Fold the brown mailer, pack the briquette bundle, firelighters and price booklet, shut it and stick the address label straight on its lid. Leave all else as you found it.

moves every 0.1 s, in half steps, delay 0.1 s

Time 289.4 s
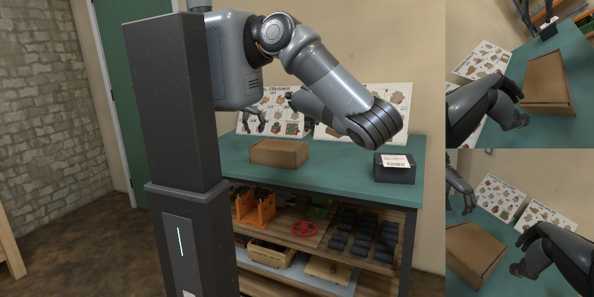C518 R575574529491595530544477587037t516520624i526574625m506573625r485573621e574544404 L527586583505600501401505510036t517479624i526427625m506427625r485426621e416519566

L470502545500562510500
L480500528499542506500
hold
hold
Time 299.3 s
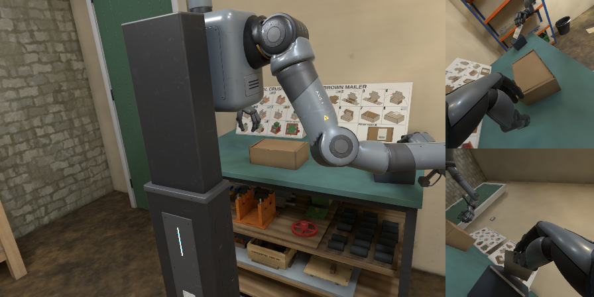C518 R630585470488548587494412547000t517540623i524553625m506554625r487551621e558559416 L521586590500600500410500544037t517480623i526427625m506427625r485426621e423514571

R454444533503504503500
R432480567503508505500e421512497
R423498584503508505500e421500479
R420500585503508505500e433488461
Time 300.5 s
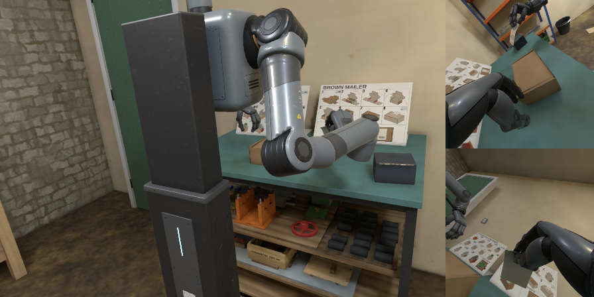C518 R587572513498542591510410542000t517540623i524553625m506554625r487551621e527554401 L521587590500600500410500544037t517480623i526427625m506427625r485426621e423514571

R421500583503508505500e498506510
R421502581503508505500e498512518
R424508578501506504500
R426516570
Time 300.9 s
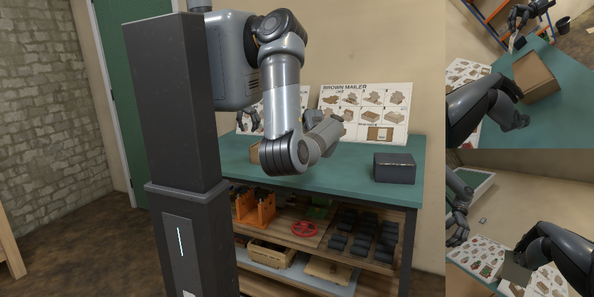C518 R570572531502540592516409539000t517540623i524553625m506554625r487551621e526556403 L521587590500600500410500544037t517480623i526427625m506427625r485426621e423514571

R429520563500502502500e475516540
R432522559e488514536
R434524558e487514540
R440524553e479510542
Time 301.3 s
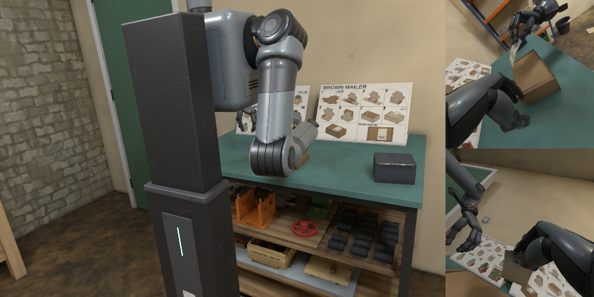C518 R555576545504540592519410539000t517540623i524553625m506554625r487551621e521559411 L521587590500600500410500544037t517480623i526427625m506427625r485426621e423514571

R462514533e484506527
R485504511e496502509
Re502500498
hold
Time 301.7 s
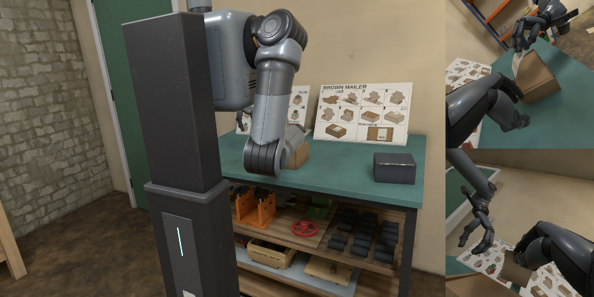C518 R546579553504540591518410539000t517540623i524553625m506554625r487551621e517561418 L521587590500600500410500544037t517480623i526427625m506427625r485426621e423514571

hold
hold
Re511502496
Re531504490
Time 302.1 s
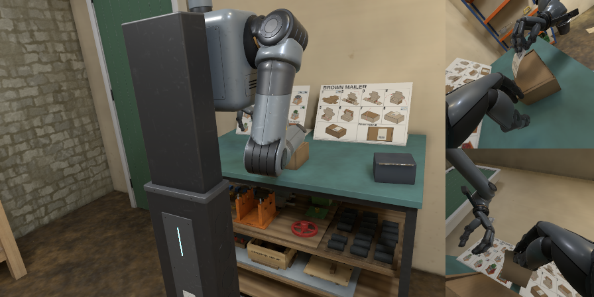C518 R546579553504540591518410539000t517540623i524553625m506554625r487551621e518561417 L521587590500600500410500544037t517480623i526427625m506427625r485426621e423514571

Re543506489
Re545504489
Re543504491
Re542502495
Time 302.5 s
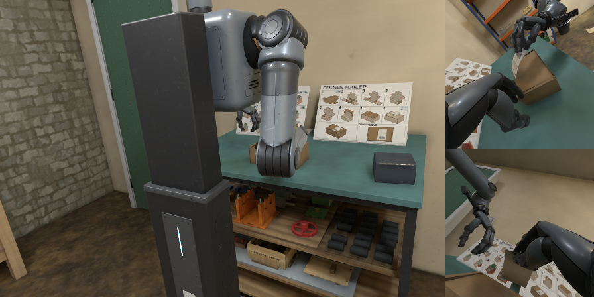C518 R546579553504540591519410539000t517540623i524553625m506554625r487551621e526561415 L521587590500600500410500544037t517480623i526427625m506427625r485426621e423514571

R500502500e529502498
R500510500508504502500e481502510
R496520501514510503500e439502526
R494526501516514503500e429500534
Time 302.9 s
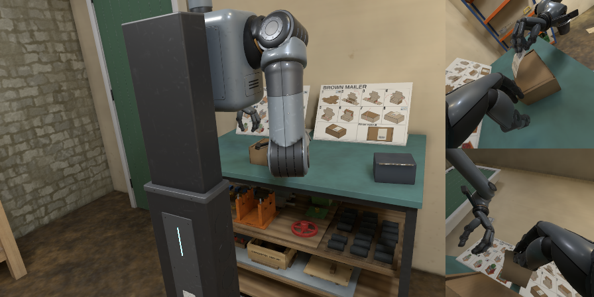C518 R546580553504538592519409537000t517540623i524553625m506554625r487551621e529562415 L521587590500600500410500544037t517480623i526427625m506427625r485426621e423514571

R492524500516514503500
R496516499510508502500
hold
R502500500
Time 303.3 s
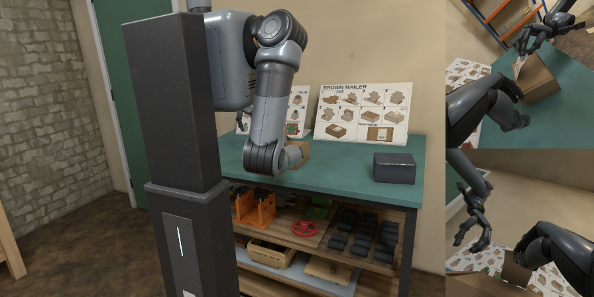C518 R545584553512529595524406526000t517540623i524553625m506554625r487551621e517562421 L521587590500600500410500544037t517480623i526427625m506427625r485426621e423514571

hold
hold
hold
hold
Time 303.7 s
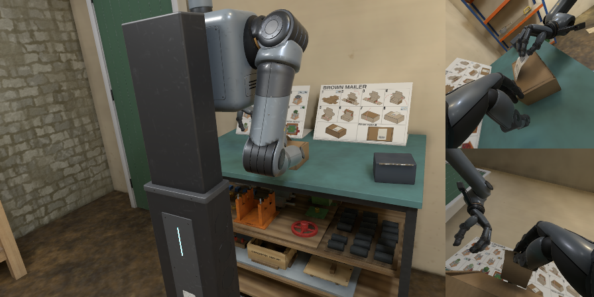C518 R545584553512529595524406526000t517540623i524553625m506554625r487551621e517562422 L521587590500600500410500544037t517480623i526427625m506427625r485426621e423514571

R500500500
hold
hold
R500508502500500502500
R500516502499502504500e507502506 L507500495
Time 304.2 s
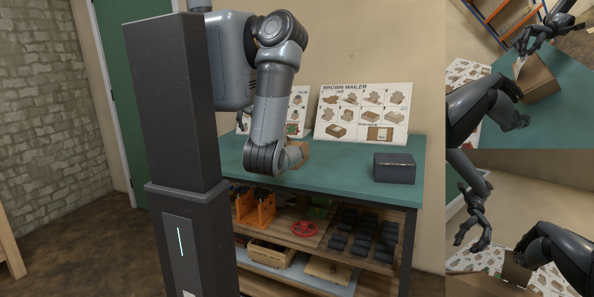C518 R545584553512529595524406526000t517540623i524553625m506554625r487551621e517562422 L521587590500600500410500544037t517480623i526427625m506427625r485426621e423514571

R498518498497502505500e507500497 L546498467
R496520491492500507500e500498492 L587496437
R494522489490500508500e490496488 L607496421
R494520489490500508500e488494489 L609496421
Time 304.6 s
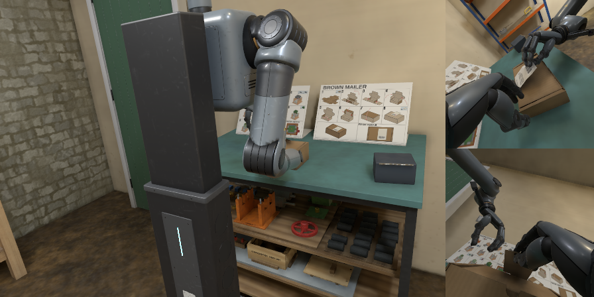C518 R544589552511533594528409529000t517540623i524553625m506554625r487551621e518562421 L533586581500600499410500544037t517480623i526427625m506427625r485426621e429516572

R494522491490500508500e487494493 L599500427
R493522492491500506500e489494494 L585508436
R497514497493500503500e495498497 L554530458
R498504500498500502500 L524546483
